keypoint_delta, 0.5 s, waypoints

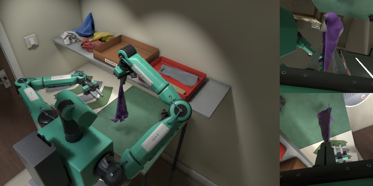R -73 732 928, -14 98 15, -77 -1 -64, 2. L -245 967 1062, 69 20 -70, 71 1 70, 29. Base. Camera 1960, 2 66 75, 100 -3 0

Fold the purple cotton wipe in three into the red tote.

R496499500508501497511501510 L507509482507498509509498506 B500500500
